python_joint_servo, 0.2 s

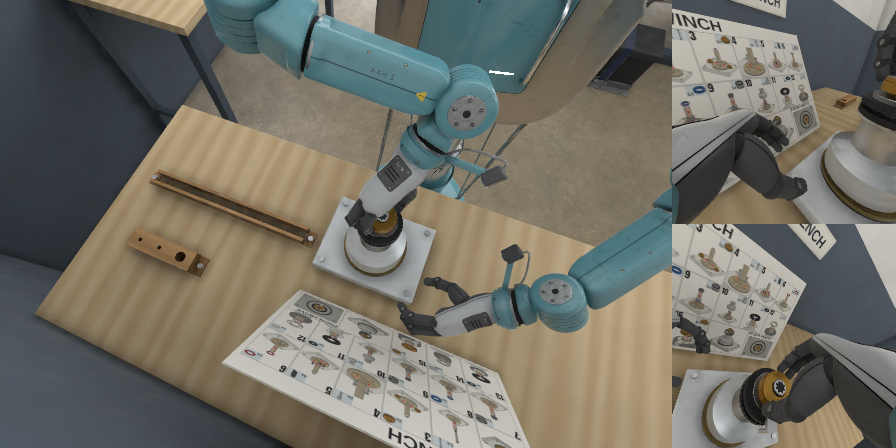R joints 87 12 -102 106 53 -104 132, 427 -51 205, 0 0 -100, 80 -60 0, 47, tips 14 13 125, 21 75 126, 4 75 125. L joints 45 30 -66 68 108 -32 -10, 500 58 82, -26 -66 -71, -92 39 -3, 54, tips 15 -12 124, 21 -81 125, 5 -81 126. Torso joints 439. Base. Camera 643 -20 725, -32 -17 -93, -39 92 -4
right.servo_j([1.510, 0.202, -1.789, 1.847, 0.932, -1.815, 2.309])
right.gripper.move(0.047)
right.move_thumb(0.014, 0.013, 0.125)
right.move_index(0.021, 0.075, 0.126)
right.move_middle(0.004, 0.075, 0.125)
left.servo_j([0.794, 0.521, -1.159, 1.182, 1.887, -0.551, -0.178])
left.gripper.move(0.054)
left.move_thumb(0.015, -0.012, 0.124)
left.move_index(0.021, -0.081, 0.125)
left.move_middle(0.005, -0.081, 0.126)
torso.move(0.439)
base.move(0.000, 0.000, 0.000)

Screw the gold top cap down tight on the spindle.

right.servo_j([1.527, 0.245, -1.814, 1.908, 0.882, -1.741, 2.211])
right.gripper.move(0.051)
right.move_thumb(0.014, 0.011, 0.125)
right.move_index(0.021, 0.078, 0.126)
right.move_middle(0.004, 0.079, 0.125)
left.servo_j([0.795, 0.520, -1.160, 1.183, 1.885, -0.551, -0.175])
left.gripper.move(0.055)
left.move_thumb(0.016, -0.012, 0.124)
left.move_index(0.021, -0.082, 0.125)
